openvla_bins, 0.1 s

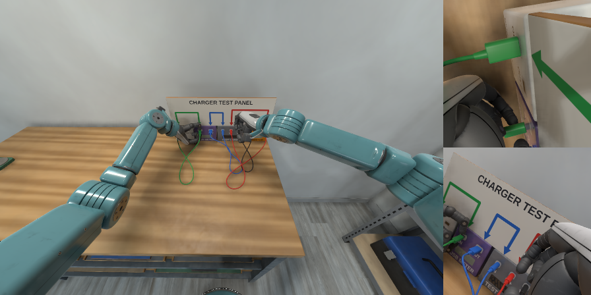R 57 -52 558, -34 47 82, -19 -88 43, 11, tips 18 28 106, 17 65 108, 6 44 74. L -87 -73 672, 84 -29 46, 6 -79 -61, 10, tips 16 -30 106, 17 -66 108, 6 -43 70. Base. Head 0 43. Camera 472, 0 -73 -68

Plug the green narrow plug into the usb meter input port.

128 128 128 128 128 128 31 128 128 128 128 128 128 128 128 128 128 130 126 128 128 128 27 128 128 128 128 128 128 128 128 128 128 128 128 128 128
